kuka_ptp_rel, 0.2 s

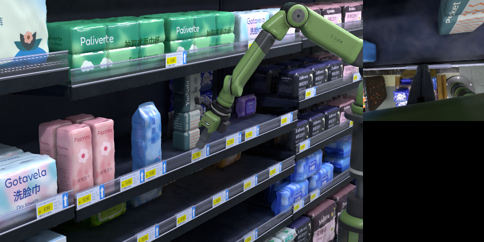R joints -51 55 90 132 -26 -84, 401 382 38, 46 9 -88, 17 -98 -1, 0. Camera -641 1851 572, 58 -78 -24, -80 -60 1

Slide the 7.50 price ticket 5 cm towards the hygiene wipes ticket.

PTP_REL {A1 -0.35, A2 -2.76, A3 3.04, A4 -5.78, A5 -1.58, A6 7.47}
GRIP(15.0)
